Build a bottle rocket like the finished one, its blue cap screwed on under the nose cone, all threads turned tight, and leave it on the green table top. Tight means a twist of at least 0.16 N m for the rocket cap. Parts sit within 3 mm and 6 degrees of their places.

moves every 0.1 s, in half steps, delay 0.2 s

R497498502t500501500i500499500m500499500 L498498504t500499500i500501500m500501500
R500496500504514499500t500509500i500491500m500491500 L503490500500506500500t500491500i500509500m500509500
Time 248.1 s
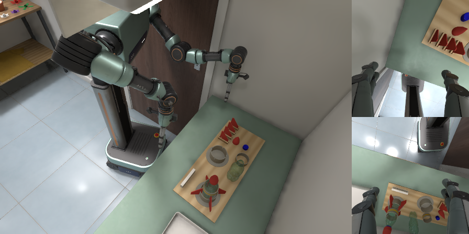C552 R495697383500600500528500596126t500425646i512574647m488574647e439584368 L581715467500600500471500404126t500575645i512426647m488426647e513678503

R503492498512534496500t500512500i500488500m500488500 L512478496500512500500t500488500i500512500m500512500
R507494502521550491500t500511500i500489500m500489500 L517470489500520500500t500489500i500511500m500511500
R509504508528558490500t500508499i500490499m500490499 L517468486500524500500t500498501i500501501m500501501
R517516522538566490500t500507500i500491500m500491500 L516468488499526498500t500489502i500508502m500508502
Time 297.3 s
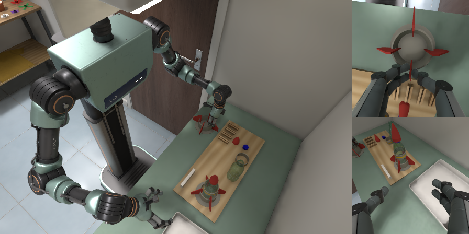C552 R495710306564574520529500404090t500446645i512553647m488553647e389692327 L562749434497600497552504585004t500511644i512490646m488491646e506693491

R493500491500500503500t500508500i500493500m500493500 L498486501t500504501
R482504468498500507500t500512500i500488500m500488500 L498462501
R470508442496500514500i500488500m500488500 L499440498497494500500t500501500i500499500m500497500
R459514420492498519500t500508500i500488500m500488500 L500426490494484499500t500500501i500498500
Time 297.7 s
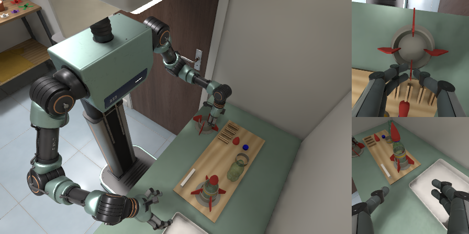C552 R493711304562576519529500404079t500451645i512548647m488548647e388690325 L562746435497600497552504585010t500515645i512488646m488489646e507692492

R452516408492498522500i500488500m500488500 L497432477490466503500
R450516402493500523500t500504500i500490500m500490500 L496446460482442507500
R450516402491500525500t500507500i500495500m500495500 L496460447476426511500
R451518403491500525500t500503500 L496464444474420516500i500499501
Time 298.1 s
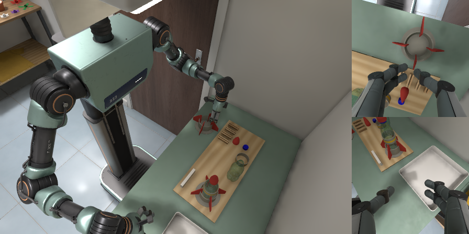C552 R484714285550585516530500405058t500459645i512534647m488534647e388683315 L562733429498599488530512595012t500515646i512486646m488486646e512688496

R451518403491498525500t500511499i500492499m500492499 L495464443473418521500t500501500
R451518403491498525500t500505500i500498500m500498500 L495464443474418526500
R451518406491500525500t500502500i500498500m500498500 L495464443474420528500
R450518402491500525500t500500501i500502500m500502500 L495464443474420531500
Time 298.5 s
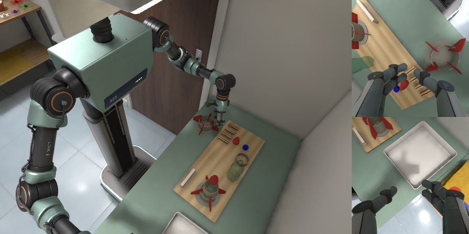C552 R474718264535593511531500405044t500468645i512529646m488529646e394679308 L561726417496595469472529591013t500515646i512485647m488486646e514687495

R452516405490500523500 L496466444475424536500
R453518402489500524500 L495464443476426540500
R451518403490500526500i500501500m500501500 L495464443475428543500
R454518406491498525500 L496466444475430546500
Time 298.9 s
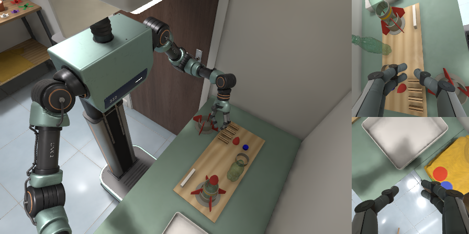C552 R463723243518598506531500405046t500468646i512530646m488530646e405675303 L561718404496587450421528555013t500516646i512485647m488486646e515688493

R458516416492498522500 L496468450476438544500
R466512432491500517500 L496474460480450539500
R479506458493500511500 L497482474487468526500
R489500480495498507500 L498492491493484513500
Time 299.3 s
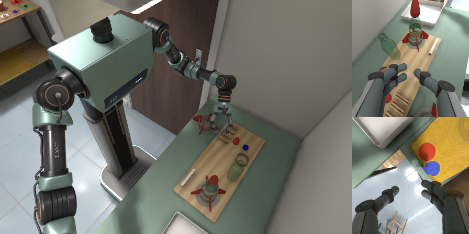C552 R454727225503600502532501405046t500468646i512531646m488531646e419666296 L560711392497576435401506512013t500516646i512485647m488486646e514691489

hold
hold
hold
L498498501
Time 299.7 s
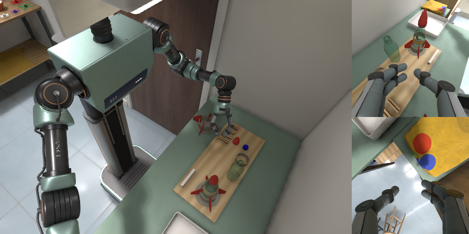C552 R452727222500600500533500405046t500468646i512531646m488531646e421663295 L560710391497574433400500504013t500516646i512485647m488486646e513691489

hold
B499499505
B496498516
B492496530
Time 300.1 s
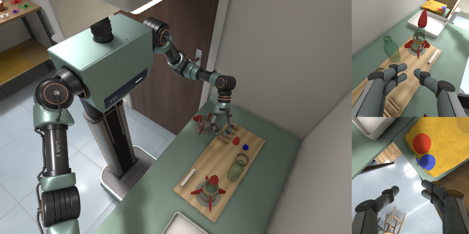C552 R453727222500600500533500406046t500468646i512531646m488531646e422663295 L560710391497574433400500504013t500516646i512485647m488486646e513691489

B489495542
B487493553
B485492561
B482490570
